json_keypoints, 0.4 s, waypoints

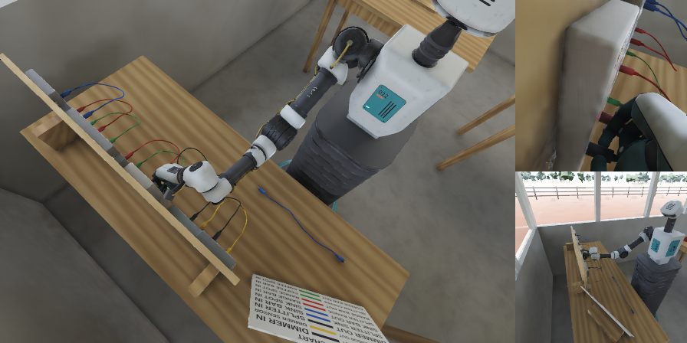R 663 -379 169, 40 -7 -91, 2 -100 8, 3, tips 18 34 107, 18 57 109, 7 45 62, -10 43 56, -22 42 51. Base. Camera 706 -25 1009, -35 -18 -92, -66 75 11
{"arm": {"points": [615.3, -370.3, 279.3, 662.9, -367.4, 168.5, 663.3, -389.9, 170.4], "thumb": [17.6, 33.6, 106.9], "index": [18.2, 57.4, 109.0], "middle": [6.5, 45.0, 62.4], "ring": [-9.9, 42.6, 56.0], "little": [-22.3, 41.7, 51.0]}, "base": [0.0, 0.0, 0.000]}

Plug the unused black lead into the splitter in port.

{"arm": {"points": [616.6, -370.7, 278.2, 663.8, -360.6, 166.8, 664.5, -397.3, 169.9], "thumb": [17.4, 24.9, 106.8], "index": [17.7, 68.5, 107.9], "middle": [6.5, 43.3, 70.7], "ring": [-9.6, 41.8, 59.4], "little": [-22.0, 40.5, 55.4]}, "base": [0.2, -0.1, 0.000]}
